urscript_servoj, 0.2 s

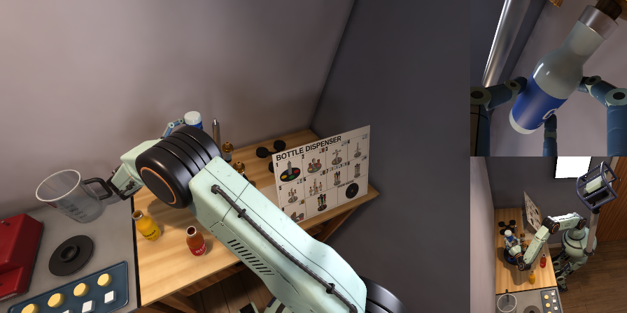R joints -35 51 80 -91 108 44, 560 119 295, 39 -91 17, 92 39 -4, 63, tips 0 -38 147, 35 23 148, -32 22 148. Torso joints 282. Base. Camera 46 179 712, 63 -26 -73, -39 -92 0
servoj([-0.6166, 0.8853, 1.4007, -1.5840, 1.8909, 0.7727])
rq_move(143)
set_thumb([0.000, -0.038, 0.147])
set_index([0.035, 0.023, 0.148])
set_middle([-0.032, 0.022, 0.148])
set_torso([0.282])
set_base([0.000, 0.000, 0.0000])

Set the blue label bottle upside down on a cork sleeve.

servoj([-0.6162, 0.8966, 1.4063, -1.5792, 1.8989, 0.8206])
rq_move(169)
set_thumb([0.000, -0.013, 0.139])
set_index([0.025, 0.005, 0.144])
set_middle([-0.023, 0.004, 0.144])
